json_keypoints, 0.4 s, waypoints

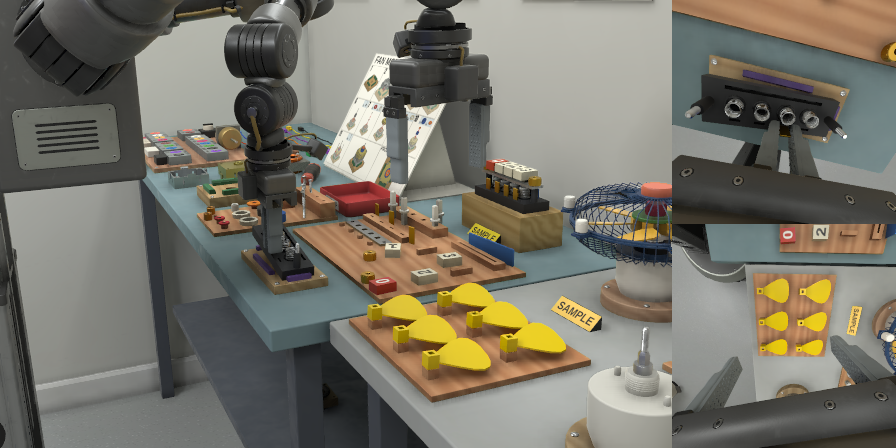R 449 -345 1076, 0 0 -100, 95 31 0, 110. L 315 -36 907, 0 7 -100, 7 -100 -7, 13. Base. Camera 68 -1175 1274, 28 92 -28, 95 -30 -3
{"right": {"points": [448.2, -345.1, 1195.7, 386.7, -365.4, 1075.5, 510.3, -325.2, 1075.8]}, "left": {"points": [314.4, -43.9, 1027.1, 315.9, -52.3, 906.3, 313.7, -19.2, 908.5]}, "base": [0.0, 0.0, 0.000]}

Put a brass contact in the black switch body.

{"right": {"points": [449.7, -351.1, 1193.4, 388.1, -370.7, 1073.2, 511.7, -330.5, 1073.6]}, "left": {"points": [343.8, -47.8, 1070.1, 346.4, -71.0, 950.1, 341.5, -24.1, 950.1]}, "base": [0.0, 0.0, -0.003]}
